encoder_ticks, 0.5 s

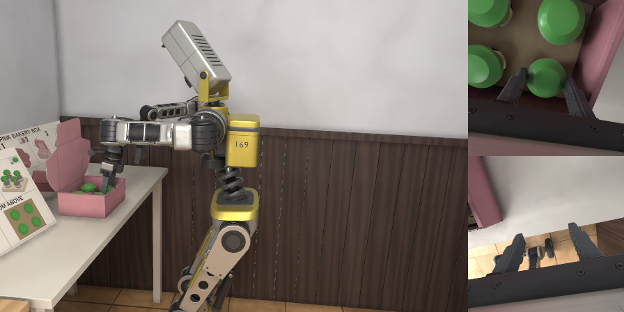R joints 82 74 -86 126 77 -82 55, 383 -289 144, 20 -1 -98, -3 -100 0, 67. L joints 87 -8 -107 69 -99 71 -101, 465 -106 67, 21 -1 -98, -3 -100 1, 57. Torso joints 414. Base. Camera -85 1388 602, 3 -97 -24, -100 -4 4
2984,2892,1070,3483,2925,1118,2670,67,3042,1956,833,2835,924,2852,900,57,414,0,0,2048

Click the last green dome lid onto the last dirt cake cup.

2985,2892,1071,3483,2926,1117,2669,67,3056,1963,841,2849,933,2861,903,44,414,0,0,2048
